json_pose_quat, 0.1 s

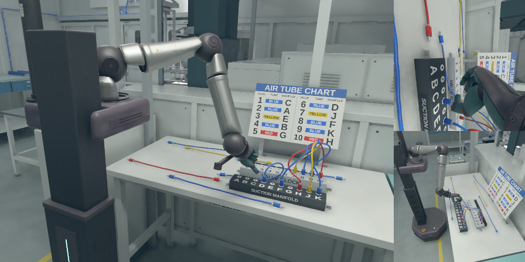R 420 -405 87, 41 -55 -73, 83 56 4, 14, tips 17 26 107, 17 68 107, 6 44 76, -10 40 67, -21 39 60. Base. Camera -615 -616 554, 87 40 -29, 42 -91 2
{"arm": {"position": [0.420, -0.405, 0.087], "rotation": [0.335, 0.445, 0.816, -0.156], "gripper": 0.014, "thumb": [0.017, 0.026, 0.107], "index": [0.017, 0.068, 0.107], "middle": [0.006, 0.044, 0.076], "ring": [-0.010, 0.040, 0.067], "little": [-0.021, 0.039, 0.060]}, "base": [0.000, 0.000, 0.000]}

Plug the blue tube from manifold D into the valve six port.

{"arm": {"position": [0.445, -0.350, 0.122], "rotation": [0.249, 0.513, 0.810, -0.137], "middle": [0.006, 0.044, 0.074]}}
